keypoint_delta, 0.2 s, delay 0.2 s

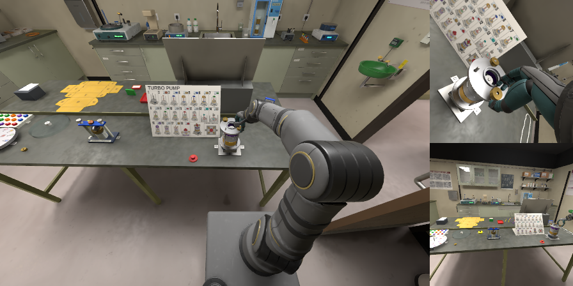R 121 484 508, 0 100 4, -22 -4 97, 34, tips 13 16 104, 20 63 105, 5 63 105. Base. Head 0 50. Camera 687, 0 77 64, 100 0 0

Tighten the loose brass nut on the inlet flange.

R503498504523501528457500462t500500500m500500500 B500500500
